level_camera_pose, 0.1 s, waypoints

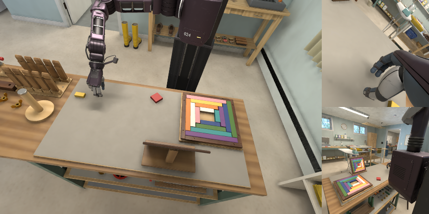R -241 595 508, 0 100 0, -12 0 -99, 31, tips 13 17 104, 20 61 105, 5 61 105, -8 34 55, -18 33 50. Base. Camera 665, 7 81 59, 100 -9 0
R440649377500600500488500401031t500500500i500500500m500500500r500500500l500500500 B500500500

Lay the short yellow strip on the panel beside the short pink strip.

R425650379500600504488504401031m500500501l500499499
